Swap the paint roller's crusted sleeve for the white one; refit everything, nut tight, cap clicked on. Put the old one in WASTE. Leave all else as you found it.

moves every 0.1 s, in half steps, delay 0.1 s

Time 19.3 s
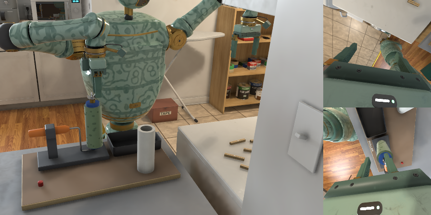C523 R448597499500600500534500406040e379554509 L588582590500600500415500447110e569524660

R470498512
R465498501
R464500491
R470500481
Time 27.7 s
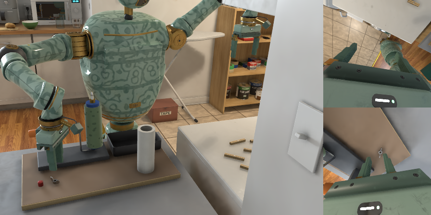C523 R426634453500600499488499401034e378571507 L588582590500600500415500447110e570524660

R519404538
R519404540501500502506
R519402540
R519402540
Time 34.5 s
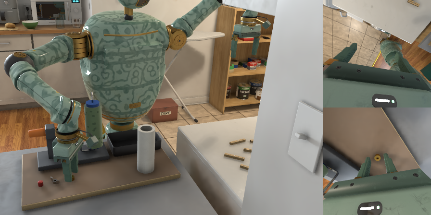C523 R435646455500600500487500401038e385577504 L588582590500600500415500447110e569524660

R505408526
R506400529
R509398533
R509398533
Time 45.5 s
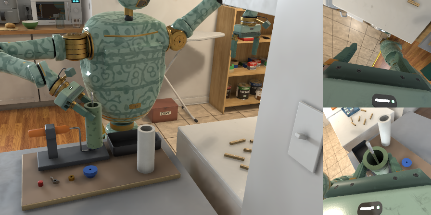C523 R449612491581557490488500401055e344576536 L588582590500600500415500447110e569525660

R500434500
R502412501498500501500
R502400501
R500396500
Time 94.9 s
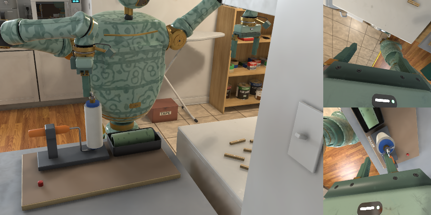C523 R440596500500600499517499402040e370553514 L588582590500600500415500447110e569524660

R529500515502488499500
R533498506500488500500
R528498496500490500500
R523500487499490498500
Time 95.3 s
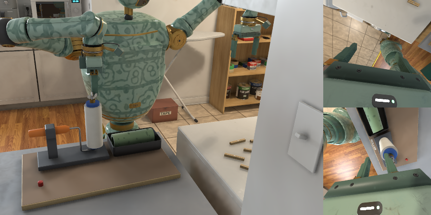C523 R446596502499600500526500404040e376551512 L588582590500600500415500447110e569524660

R513500478499488498500
R501500473500488500500
R490500472500488500500
R479500475500488500500
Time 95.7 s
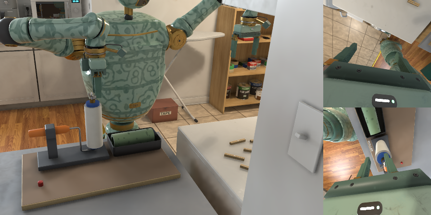C523 R448597497500600500535500406040e379550511 L588582590500600500415500447110e569524660

R470498481500488500500
R463498487498490501500
R464500497498490501500
R469500508500488500500
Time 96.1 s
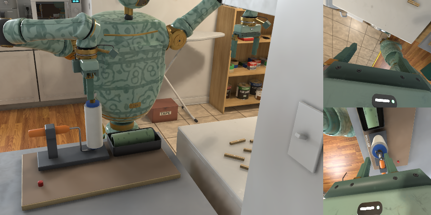C523 R442596493500600500543500410040e374551512 L588582590500600500415500447110e569524660

R478500518500488500500
R488500524500490500500e484498511
R499498527500490500500
R512498528501488502500
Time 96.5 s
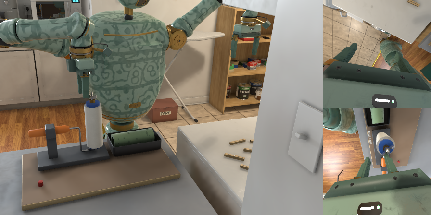C523 R438597497501600500551499414040e369552515 L588582590500600500415500447110e569524660

R521500523501488502500
R528500517502488499500
R529498509501488498500
R528500496500488500500
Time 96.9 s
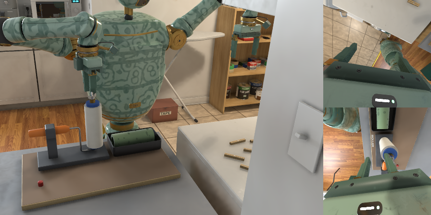C523 R443597501500600500559500419040e372551514 L588582590500600500415500447110e569524660

R521500484500488500500
R510500476500490500500
R498500471500490500500
R489500468500488500500
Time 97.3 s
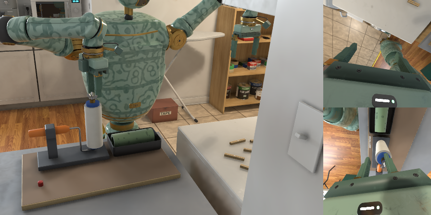C523 R446597498500600500565500424040e377549512 L588582590500600500415500447110e569524660

R479498470499488498500
R471498477498488499500
R467500486498488501500
R468500496500490500500
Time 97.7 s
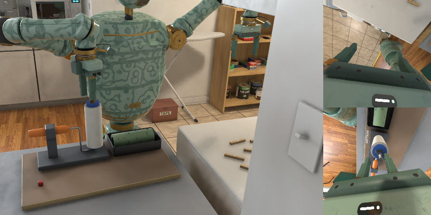C523 R441597492500600500572500431040e374550513 L588582590500600500415500447110e569524660

R474500509500490500500
R481500520501488502500
R490498525501488502500
R502498531500490500500
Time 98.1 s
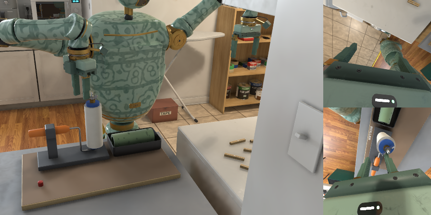C523 R437597494500600500578500438040e369552515 L588582590500600500415500447110e569524660

R512500530500490500500
R519500526500488500500
R526500518500488500500
R527500507500488500500
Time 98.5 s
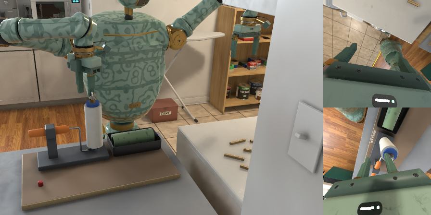C523 R440597500500600500583500444040e370551515 L588582590500600500415500447110e569524660

R523500494500488500500
R519498480500488500500
R511498472500488500500
R501500466500490500500
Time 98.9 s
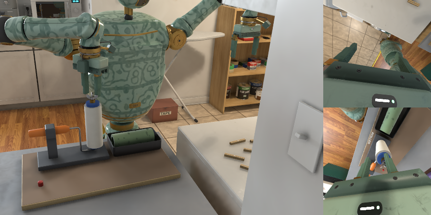C523 R444597497500600500588500452040e375549513 L588582590500600500415500447110e569524660

R489500466499490498500
R481500468499488498500
R475498476500488500500
R472498487500490500500
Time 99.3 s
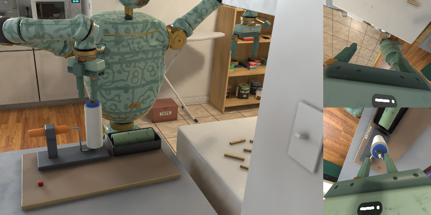C523 R442597490500600500592500460040e374550513 L588582590500600500415500447110e569524660

R473500499498490501500
R476500511498488501500
R481500522501488502500
R489500530501490502500
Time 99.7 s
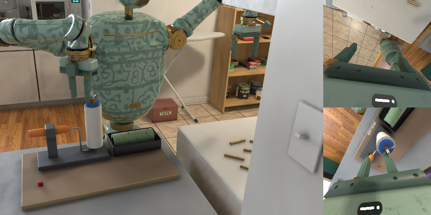C523 R436597491500600500595499469040e370551515 L588582590500600500415500447110e569524660

R500498531500488500500
R510498530502488499500e501488504
R519500526500488500500e510484499
R525500516500488500500e516494491
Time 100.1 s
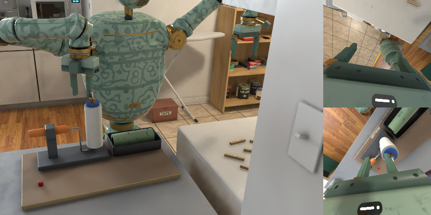C523 R437597497500600500597500477040e368551516 L588582590500600500415500447110e569524660

R526500503502488499500e520492490
R524500489500490500500e520492490
R519498478500490500500e522494490
R512498470500488500500e519492493
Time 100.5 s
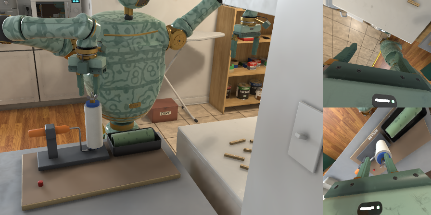C523 R443597497500600500599500486040e373549514 L588582590500600500415500447110e569524660

R509500473500490500500e515494494
R513500486
R514500496
hold
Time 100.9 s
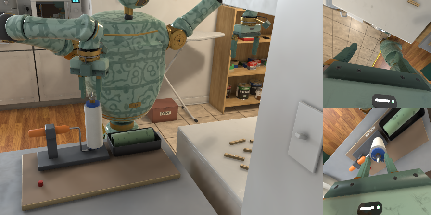C523 R445597492500600500600500491040e377547513 L588582590500600500415500447110e569524660

hold
R498498501499500498488
hold
hold
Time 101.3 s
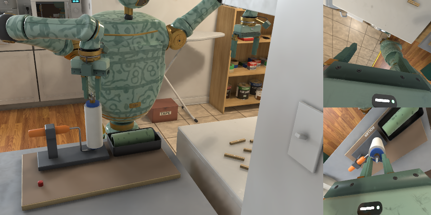C523 R446597492500600500600500491028e377547512 L588582590500600500415500447110e570524660

R501500502
R501500502500500500472
hold
hold
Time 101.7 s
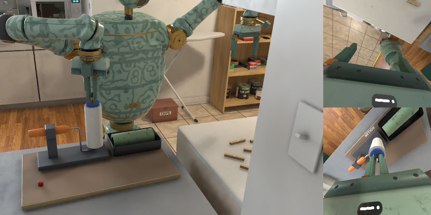C523 R446597492500600500600500491012e377547512 L588582590500600500415500447110e570524660

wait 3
R500498500500542500500
R500498500500584500500
R500498500500596500500
R500498500498598501500
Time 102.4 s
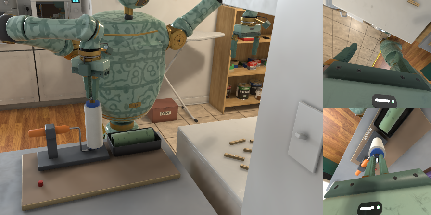C523 R446597492500600500592500460012e377548512 L588582590500600500415500447110e570524660

R500498500498600501500
R500498500500598500500
R500498500499598498500
R500498500499598498500
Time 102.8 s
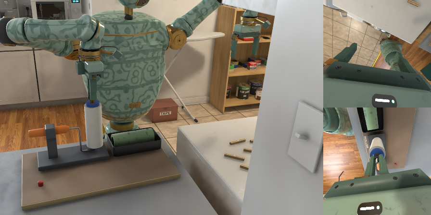C523 R446597492500600500540500408012e377550511 L588582590500600500415500447110e570524660

R500498500500598500500e500500500
R500498500498598501500
R500498500498600501500
R501498502499600498500
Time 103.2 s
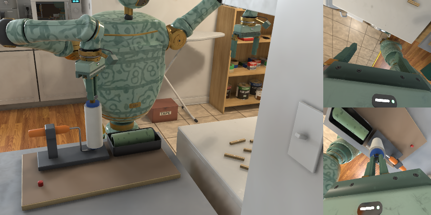C523 R446597492500600500466500406012e377551511 L588582590500600500415500447110e570524660

R501498502499600498500
R501498502500594500500
R501498502500560500500
hold
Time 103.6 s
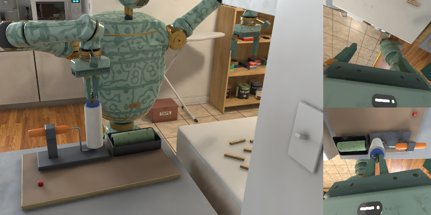C523 R446597492500600500412500452012e377553510 L588582590500600500415500447110e569524660

hold
hold
R501498502500504500522
hold
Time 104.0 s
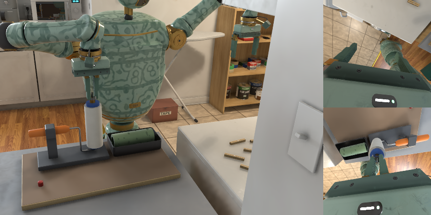C523 R446597492500600500409500459012e377553510 L588582590500600500415500447110e569524660

hold
R500500500
R500490500
R500472500
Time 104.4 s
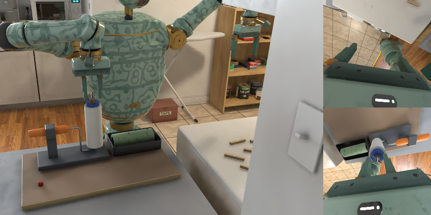C523 R446597492500600500408500461034e378553510 L588582590500600500415500447110e569524660

R501460502
R499458502
R494464493500498500500
R484476479500492500500
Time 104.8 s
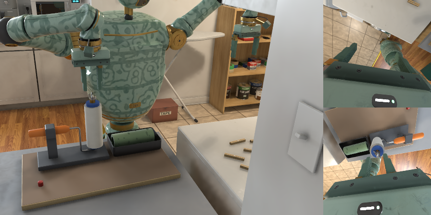C523 R446589492500600500408500461034e378550511 L588582590500600500415500447110e569524660

R473484462500484500500
R462492444500474500500
R455504435500468500503
R454522438500466500500
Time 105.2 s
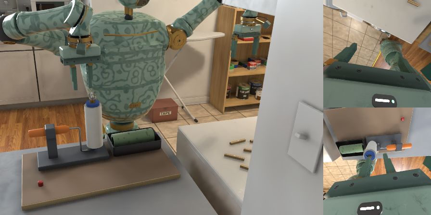C523 R439586482500600500415501447034e377548512 L588582590500600500415500447110e569524660

R459542443498464501500
R462562446498462501500
R465576449498464501500
R466584453500466500500
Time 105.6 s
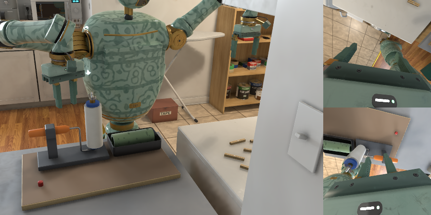C523 R430597469500600500433500426037e374552512 L588582590500600500415500447110e569524660

R467586455500466500500
R469588455498464501500
R468588453498464501500
R468588453500464500500
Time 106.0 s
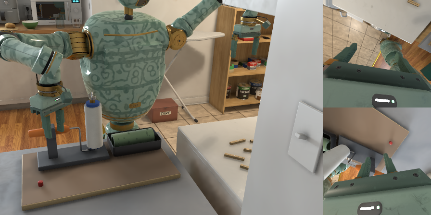C523 R423617459500600500456500410037e373560511 L588582590500600500415500447110e569524660

R469586455499466498500e513526488
R469582457498468499500
R475570463498472499500
R482550474498480501500
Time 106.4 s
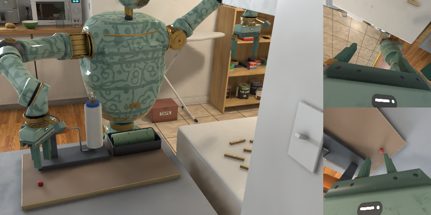C523 R416635449500600501480501402037e376567508 L588582590500600500415500447110e569524660

R489528484498488501500
R496510495
R500502500
hold
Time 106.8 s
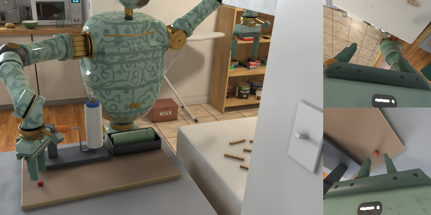C523 R414641446500600500488500401037e378570506 L588582590500600500415500447110e569524660

hold
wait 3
R501516502
R501532502
R501538502
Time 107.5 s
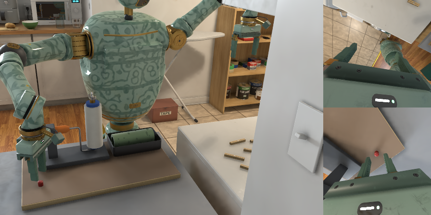C523 R414642446500600500487500401037e378571506 L588582590500600500415500447110e569524660

R502536501
R502522501
hold
hold
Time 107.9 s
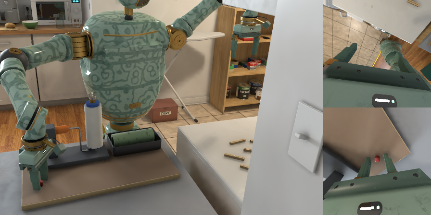C523 R414650446500600500487500401037e380574506 L588582590500600500415500447110e569524660

R498498501500500500463
hold
hold
hold
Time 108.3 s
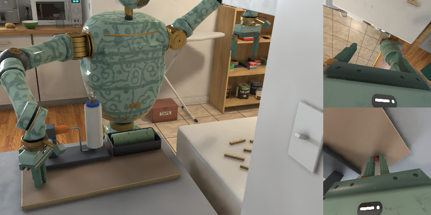C523 R414650446500600500487500401014e379574506 L588582590500600500415500447110e569524660

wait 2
R500480500
R501458504
R509434516500506500500
R516416529500512500500
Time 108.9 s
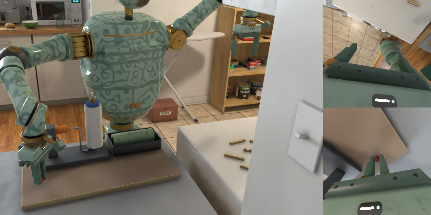C523 R414645446500600500487500401014e378572506 L588582590500600500415500447110e569524660

R523408539502518499500
R527406546502520499500
R530406548502520499500
R530406548502522501500
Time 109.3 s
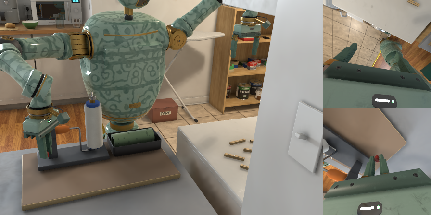C523 R419626454500600499475499403014e373564510 L588582590500600500415500447110e569524660

R530404548501522502500
R530406548500520500500
R533410551502522499500e506458509
R536414556502524499500
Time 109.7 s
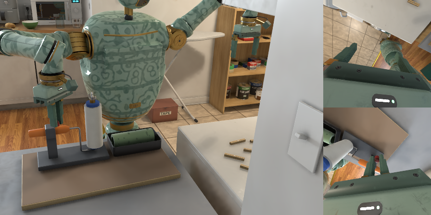C523 R426605464500600499460499408014e372557512 L588582590500600500415500447110e569524660

R541426568502524501500
R548440576502522501500
R551458579500522500500
R549474580500520500500
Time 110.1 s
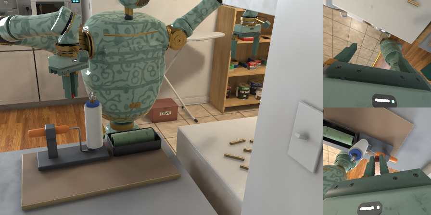C523 R435589479500600500445500417014e374549513 L588582590500600500415500447110e569524660

R541488566502516499500
R529496544502510499500
R515500523
R504500507501502498500
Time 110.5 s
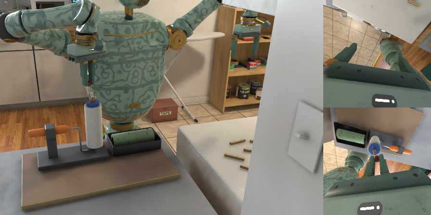C523 R444585492499600499435499424014e377547513 L588582590500600500415500447110e569524660

hold
hold
hold
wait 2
R504508499
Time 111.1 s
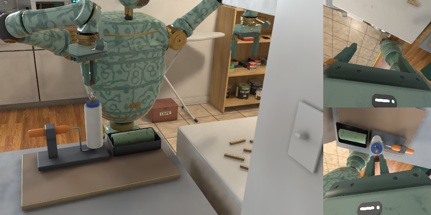C523 R445585493501600500434500425014e377547512 L588582590500600500415500447110e569524660

R507516496
R507516496
R503512497
R500512500
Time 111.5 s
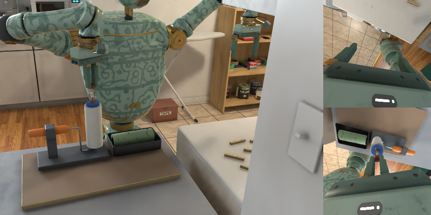C523 R446588492500600500434500425014e378548512 L588582590500600500415500447110e569524660

R498512501
R500512500
R500512500
R499508502501500502500
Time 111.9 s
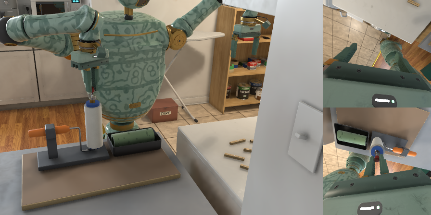C523 R446591492500600500434500425014e378550511 L588582590500600500415500447110e569524660

hold
hold
hold
R500506500
R501514502
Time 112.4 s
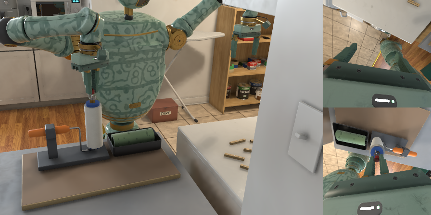C523 R446592492500600500434500425014e378550511 L588582590500600500415500447110e569524660

R501518502
R501526502
R501526502
hold
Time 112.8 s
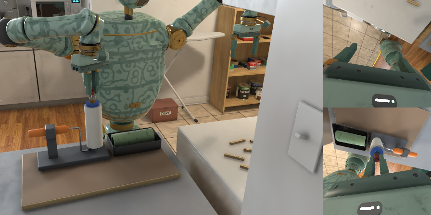C523 R446593492500600499434499425014e378551511 L588582590500600500415500447110e569524660

hold
hold
R501518502
R501510502
R501504502
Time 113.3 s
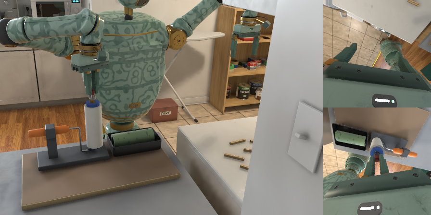C523 R446593492500600499434499425014e378551511 L588583590500600500415500447110e570524660

R501498502
R501496502
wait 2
R501496502500500500521
hold
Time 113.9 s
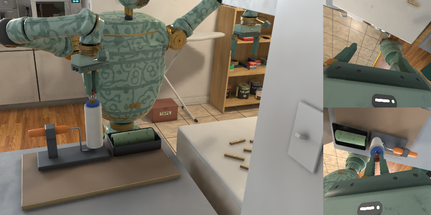C523 R446593492500600500434500425014e378551511 L588582590500600500415500447110e569524660

hold
hold
R498492501
R499476502
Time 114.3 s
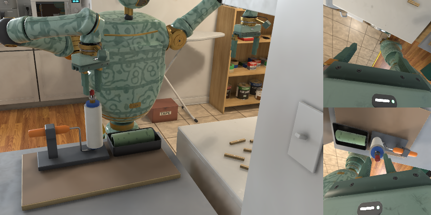C523 R446593492500600500434500425035e378550511 L588582590500600500415500447110e569524660

R494458514500500500540
R486444533500500500540
R478440549500500500540
R473446561500500500535
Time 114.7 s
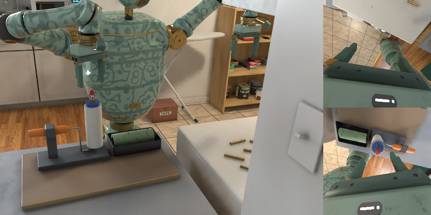C523 R444584496500600500434500425075e377547513 L588582590500600500415500447110e569524660

R476456556
R482468542
R488482524
R494492510
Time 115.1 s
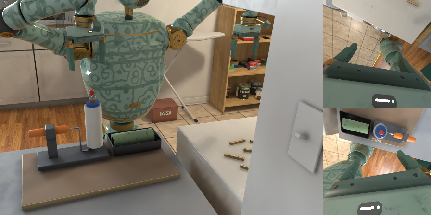C523 R440574507500600500434500425110e373543517 L588582590500600500415500447110e569524660

R499498502
hold
hold
hold
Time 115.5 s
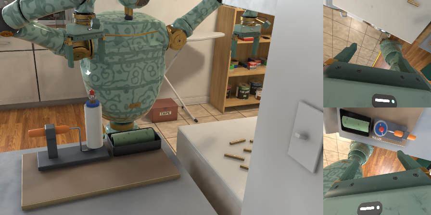C523 R439573508500600500434500425110e372543517 L588582590500600500415500447110e569524660

hold
hold
hold
hold
